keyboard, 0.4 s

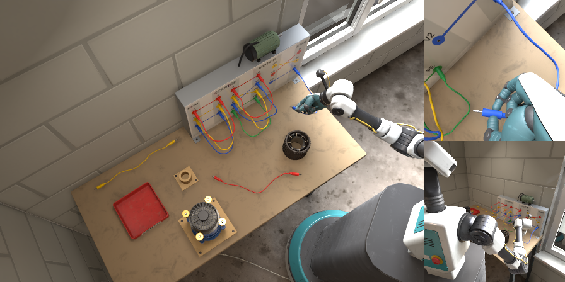R 288 1319 688, -79 48 -37, 15 74 65, 1, tips 18 34 106, 19 56 108, 6 45 63, -10 43 56, -22 42 51. Base. Camera 1418, -4 92 39, 100 5 0

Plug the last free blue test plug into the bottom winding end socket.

> a34 r3 w38 k10 e22 x1
